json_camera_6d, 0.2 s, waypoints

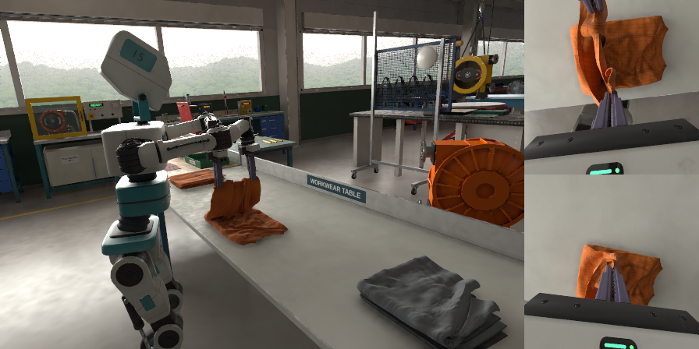R -44 15 1579, 12 95 29, 55 18 -81, 5. L -191 48 1483, 5 96 26, 55 19 -82, 4. Base. Camera 1417, -5 -97 -25
{"right": {"position": [-0.044, 0.015, 1.579], "rotation": [0.825, -0.258, 0.503, 0.552, 0.178, -0.815], "gripper": 0.005}, "left": {"position": [-0.191, 0.048, 1.483], "rotation": [0.836, -0.183, 0.517, 0.546, 0.188, -0.817], "gripper": 0.004}, "base": [0.000, 0.000, 0.000]}

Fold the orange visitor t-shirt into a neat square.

{"right": {"position": [-0.032, 0.035, 1.567], "rotation": [0.823, -0.261, 0.504, 0.554, 0.176, -0.813], "gripper": 0.000}, "left": {"position": [-0.179, 0.068, 1.470], "rotation": [0.832, -0.184, 0.524, 0.553, 0.186, -0.813], "gripper": 0.000}, "base": [0.000, 0.000, 0.000]}
